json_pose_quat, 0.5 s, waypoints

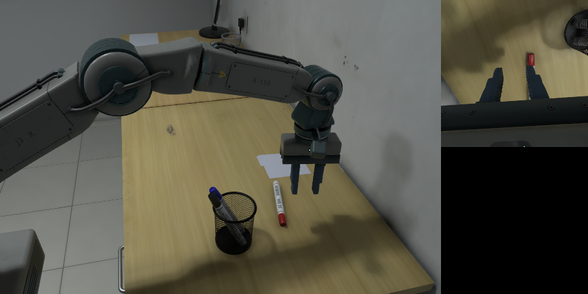R 119 -685 121, -9 0 -100, 23 97 -2, 34. Camera -409 -375 634, 80 -19 -57, -23 -97 1
{"arm": {"position": [0.119, -0.685, 0.121], "rotation": [0.043, -0.116, -0.992, 0.007], "gripper": 0.034}}

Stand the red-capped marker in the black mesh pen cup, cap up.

{"arm": {"position": [0.140, -0.657, 0.037], "rotation": [0.003, -0.118, -0.993, 0.000], "gripper": 0.046}}
